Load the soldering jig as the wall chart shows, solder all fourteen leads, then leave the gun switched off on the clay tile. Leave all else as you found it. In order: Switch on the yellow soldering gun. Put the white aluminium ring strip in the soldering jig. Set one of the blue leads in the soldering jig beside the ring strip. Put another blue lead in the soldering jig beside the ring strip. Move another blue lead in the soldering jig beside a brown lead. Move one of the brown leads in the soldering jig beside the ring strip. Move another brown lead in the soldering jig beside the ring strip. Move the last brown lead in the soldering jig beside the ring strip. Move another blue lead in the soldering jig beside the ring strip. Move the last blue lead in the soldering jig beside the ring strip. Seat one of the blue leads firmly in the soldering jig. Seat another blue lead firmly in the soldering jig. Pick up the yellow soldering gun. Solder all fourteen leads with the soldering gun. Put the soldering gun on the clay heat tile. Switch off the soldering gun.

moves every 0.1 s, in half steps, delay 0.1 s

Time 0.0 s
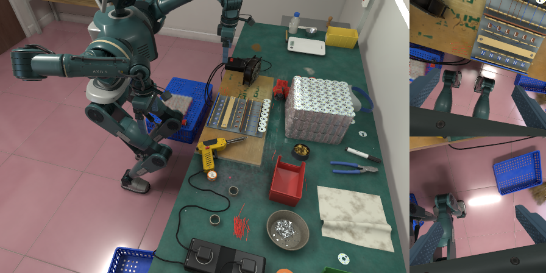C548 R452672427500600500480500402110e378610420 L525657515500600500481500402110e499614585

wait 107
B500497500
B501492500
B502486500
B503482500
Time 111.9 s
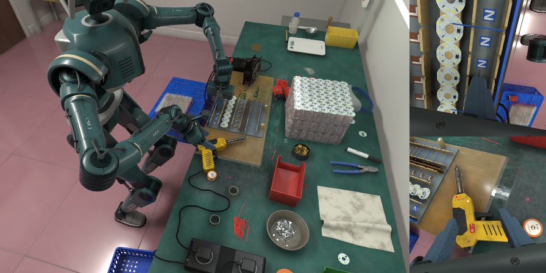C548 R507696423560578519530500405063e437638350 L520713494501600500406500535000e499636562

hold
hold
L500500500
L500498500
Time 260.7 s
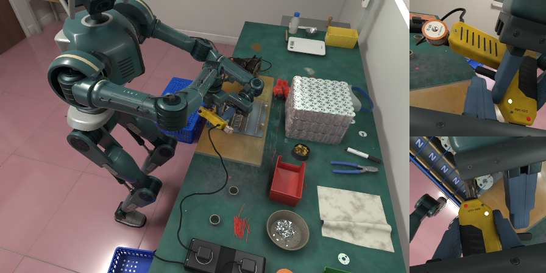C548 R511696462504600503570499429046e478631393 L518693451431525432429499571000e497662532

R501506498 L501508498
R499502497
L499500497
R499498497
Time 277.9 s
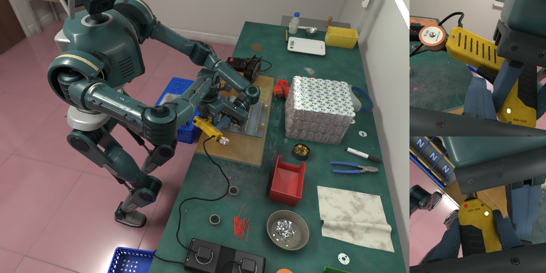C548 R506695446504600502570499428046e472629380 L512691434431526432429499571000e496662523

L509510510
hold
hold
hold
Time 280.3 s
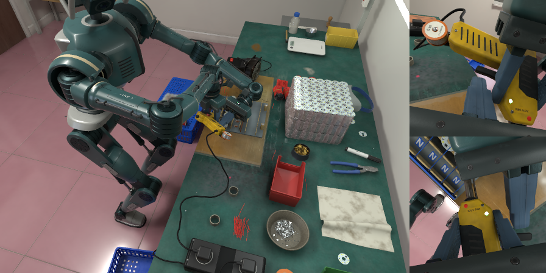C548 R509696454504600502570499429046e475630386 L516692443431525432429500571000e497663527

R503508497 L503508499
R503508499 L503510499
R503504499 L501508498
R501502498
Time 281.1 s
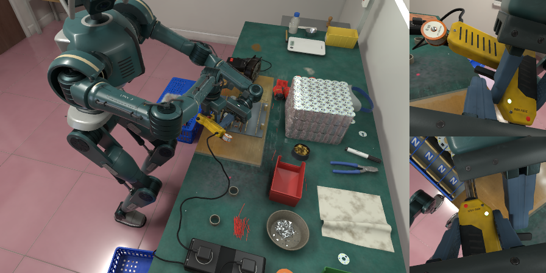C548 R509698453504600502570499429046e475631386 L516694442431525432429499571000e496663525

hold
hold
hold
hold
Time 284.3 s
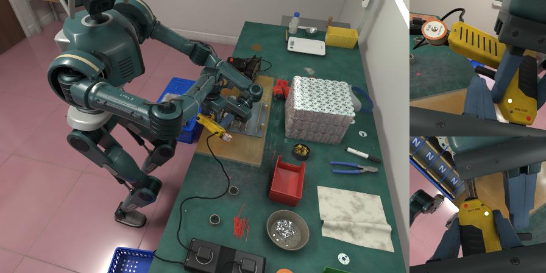C548 R509698453504600502570499429046e475631386 L516694443431525432429499571000e496663525

R499496502 L499498502
R499492502 L499492502
R501486498 L499486497
R495488485 L487480478
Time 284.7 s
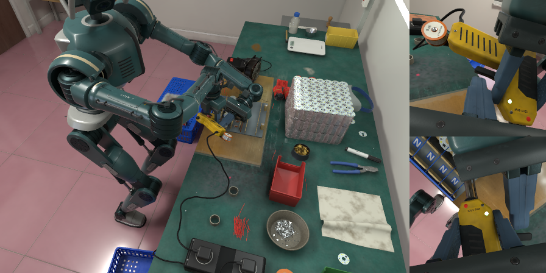C548 R509697454504600502570499429046e475631386 L516693443431525432429500571000e496663526

R490492470 L474478457e504494491
R486496464 L474484451
R489498468 L482492460
R494502483 L488498476
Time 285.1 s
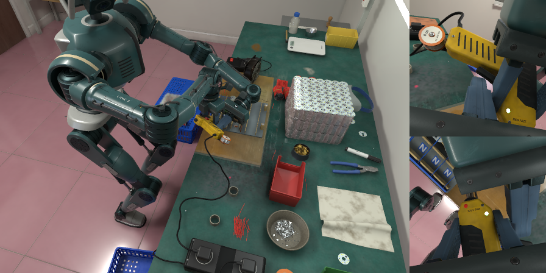C548 R507695448504600502570499428046e473630381 L512690435431526432429499571000e497662524

R498502495 L494498489
hold
hold
L507506505
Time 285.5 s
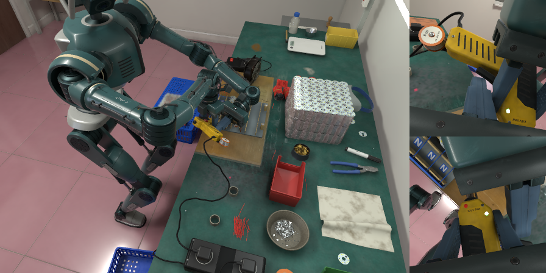C548 R507695446504600501570499428046e471630379 L512690434431526432429499571000e496662522

L514514514
L512512513
hold
hold
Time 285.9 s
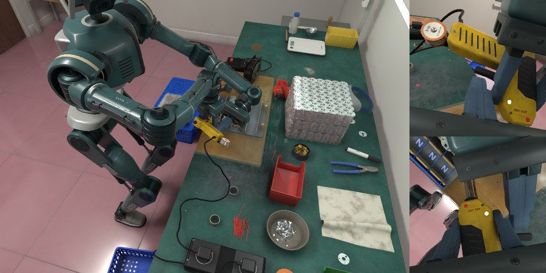C548 R507696446504600502570499429046e471630379 L513692435431525432429500571000e496662521

hold
hold
hold
hold
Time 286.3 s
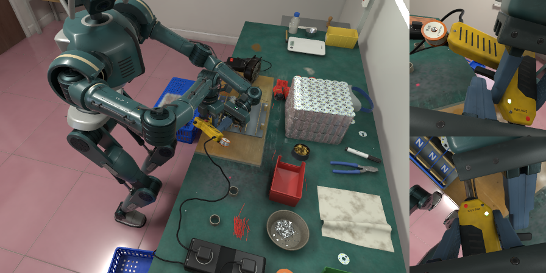C548 R507696446504600502570499429046e471630379 L514692436431525432429500571000e496662521

hold
R503502499 L503504499
R504506500 L503510497
R503508499 L503510497
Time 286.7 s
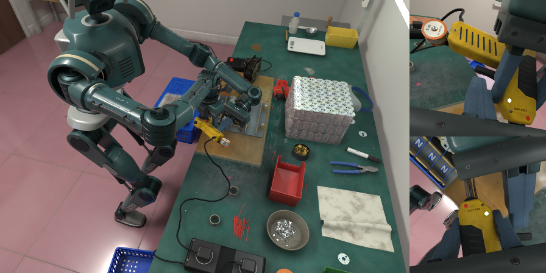C548 R507696446504600502570499429046e471630379 L514693435431525432429499571000e496662521

R501506498 L501506498
R499502497
R499500497 L499500497
R499498497
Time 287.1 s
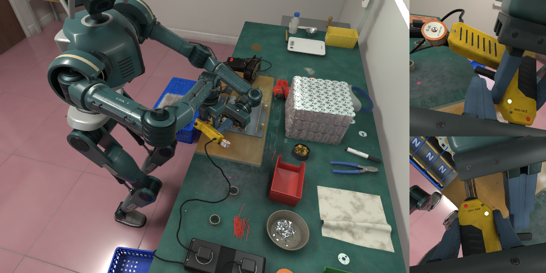C548 R507698446504600502570499429046e471631379 L514694435431525432429499571000e496662519

hold
hold
hold
hold
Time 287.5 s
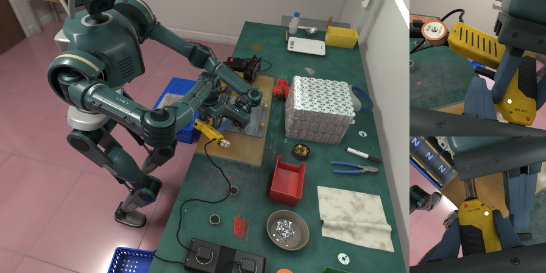C548 R507698446504600502570499429046e471631379 L514694435431525432429499571000e496662519

hold
hold
hold
hold
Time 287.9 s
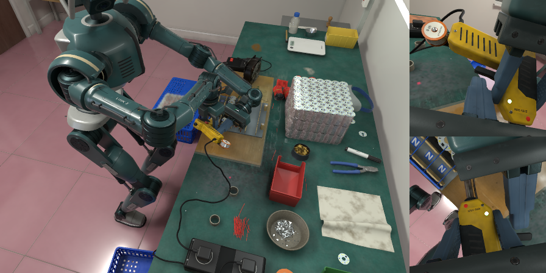C548 R507698446504600502570499429046e471631379 L514694435431525432429499571000e496662519

hold
hold
hold
hold
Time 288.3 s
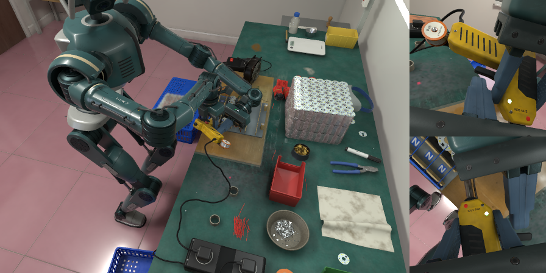C548 R507697446504600502570499429046e471631379 L514694435431525432429499571000e496662519

R499498502 L499500502
hold
hold
hold
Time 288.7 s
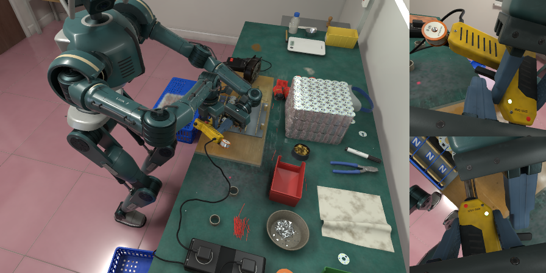C548 R507697446504600502570499429046e471631379 L514694435431525432429499571000e496662519

hold
hold
hold
hold
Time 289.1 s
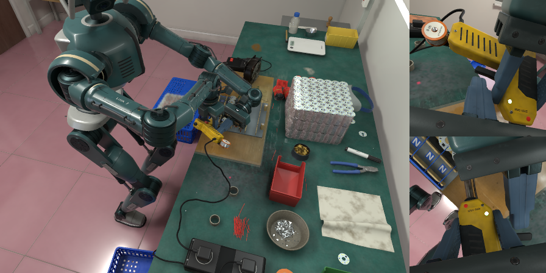C548 R507698446504600502570499429046e471631379 L514694435431525432429499571000e496663519

L500500500
hold
R502496501 L501498503
R502492501 L501494503
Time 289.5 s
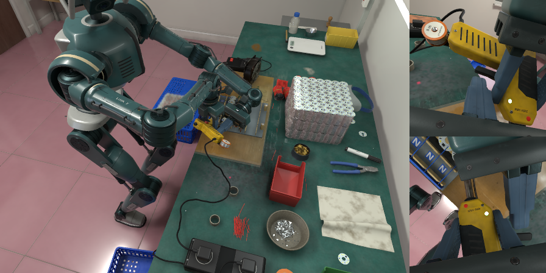C548 R507697446504600502570499429046e471631379 L514694435431525432429499571000e496663519

R500486500 L498488499
R492488499 L484480487
R484492496 L470476479
R483496495 L468484483
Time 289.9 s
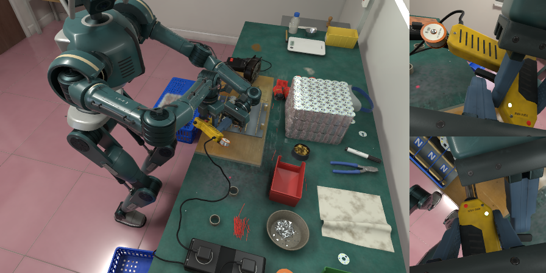C548 R506696446504600502570499429046e471630379 L512691434431525432429499571000e496662521

R484500496 L478494491
R491502501 L495506502
R497502501 L510514513
L510512513
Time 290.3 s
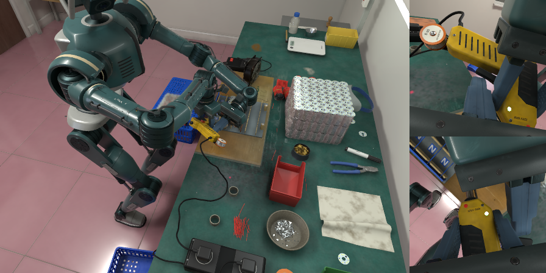C548 R503695445504600502570499429046e470630377 L510691433432526432429500571000e496664524

L504506506
hold
hold
hold
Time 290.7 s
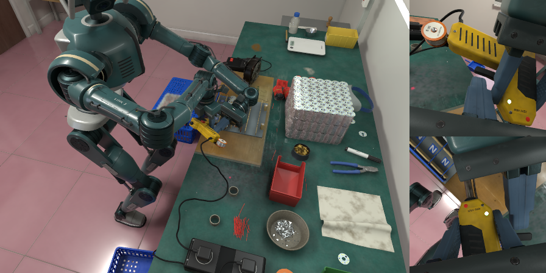C548 R504696445504600502570499429046e470630377 L510692434431525432429500571000e495664523

hold
hold
R500502500 L500506500
R500508500 L500510500
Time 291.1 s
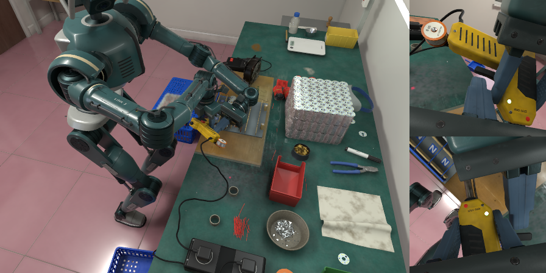C548 R504696445504600502570499429046e470630377 L510692434431525432429500571000e495664523

R500508500 L498510499e503496497
R498504499 L499506497
R499502497
R500500496 L499500497
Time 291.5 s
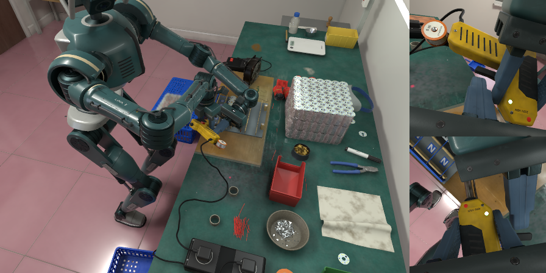C548 R504697445504600502570499429046e470631377 L510694434431525432429500571000e496664523

hold
hold
hold
hold
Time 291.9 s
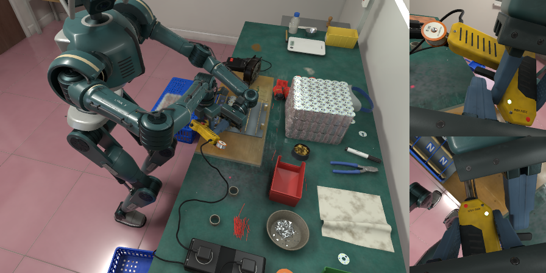C548 R504698445504600502570499429046e469631377 L510694434431525432429500571000e496664522

hold
hold
hold
hold
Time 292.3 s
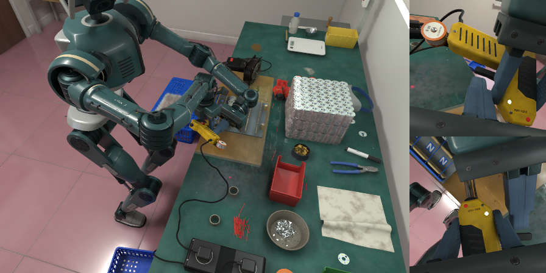C548 R504698445504600502570499429046e470631377 L510694434431525432429500571000e496664522

hold
hold
hold
hold
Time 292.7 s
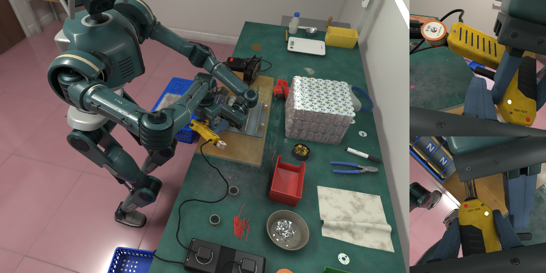C548 R504698445504600502570499429046e470631377 L510694434431525432429500571000e496664522

hold
hold
hold
hold
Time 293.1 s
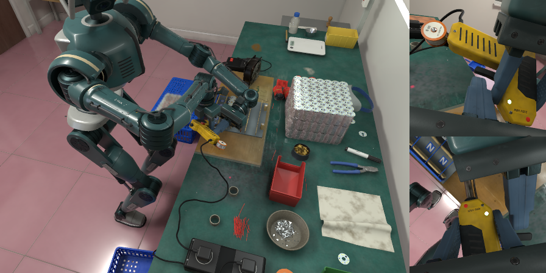C548 R504698445504600502570499429046e470631377 L510694434431525432429500571000e496664522

hold
L499500502
hold
hold
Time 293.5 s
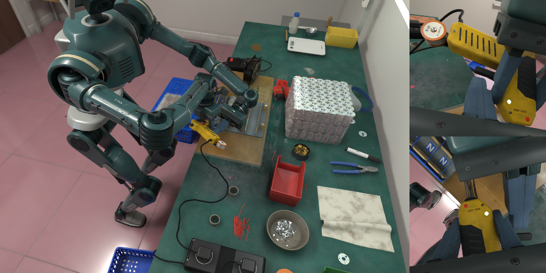C548 R504698445504600502570499429046e470631377 L510694434431525432429500571000e496664522

hold
R500498500
R499498502 L502500501
R501496503 L502498501
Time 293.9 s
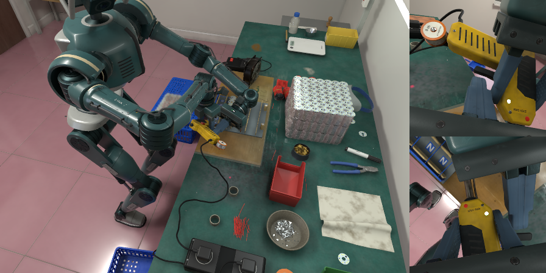C548 R504698445504600502570499429046e470631377 L510694434431525432429499571000e496664523

R501492503 L500494500
R501486498 L500490500
R502484486 L509492493
R502486473 L519498486
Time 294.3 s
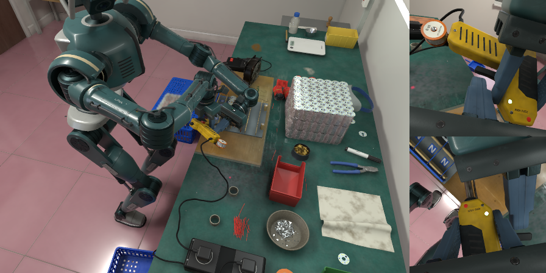C548 R504696445504600502570499429046e470631377 L511693434431525432429500571000e496664523

R504490469 L524510488
R505494472e490488483 L526518495
R504496484 L517514500
hold
